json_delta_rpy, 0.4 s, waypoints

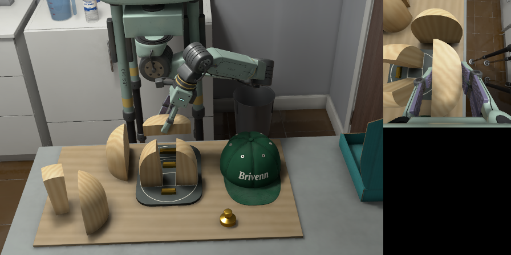R 521 37 947, 2 -44 -90, -100 -4 0, 55. Base. Camera 1820 139 1898, -80 -1 -60, 1 100 -4

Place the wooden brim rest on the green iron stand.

{"arm": {"position": {"x": -4.2, "y": 1.0, "z": -65.7}, "rotation": {"roll": 0.2, "pitch": 0.4, "yaw": -2.0}, "grip": 0.38}}
